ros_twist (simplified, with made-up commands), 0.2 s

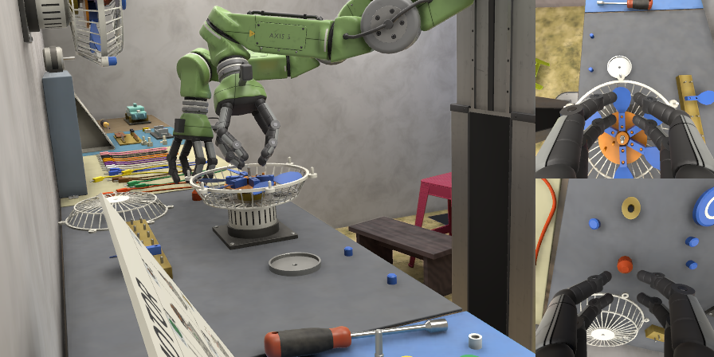R 511 -315 54, 18 11 -98, -51 86 0, 35, tips 18 -26 147, 18 25 147, -18 26 147, -18 -26 147. L 462 48 159, 0 51 -86, 100 -4 -2, 22, tips 19 19 147, 18 -19 147, -18 -20 147, -18 20 147. Base. Camera 752 1069 355, -29 -93 -22, -95 31 -7

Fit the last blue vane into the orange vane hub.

right_twist: {linear: {x: 0.000, y: 0.000, z: 0.000}, angular: {x: 0.00, y: 0.00, z: 0.00}}
right_gripper: {position: 0.035}
right_thumb: {thumb_x: 0.000, thumb_y: 0.000, thumb_z: 0.000}
right_index: {index_x: 0.000, index_y: 0.000, index_z: 0.000}
right_middle: {middle_x: 0.000, middle_y: 0.000, middle_z: 0.000}
right_ring: {ring_x: 0.000, ring_y: 0.000, ring_z: 0.000}
left_twist: {linear: {x: 0.134, y: 0.018, z: 0.032}, angular: {x: -0.30, y: 0.14, z: -0.90}}
left_gripper: {position: 0.022}
left_thumb: {thumb_x: 0.000, thumb_y: 0.000, thumb_z: 0.000}
left_index: {index_x: 0.000, index_y: 0.000, index_z: 0.000}
left_middle: {middle_x: 0.000, middle_y: 0.000, middle_z: 0.000}
left_ring: {ring_x: 0.000, ring_y: 0.000, ring_z: 0.000}
cmd_vel: {linear: {x: 0.000, y: 0.000}, angular: {z: 0.00}}
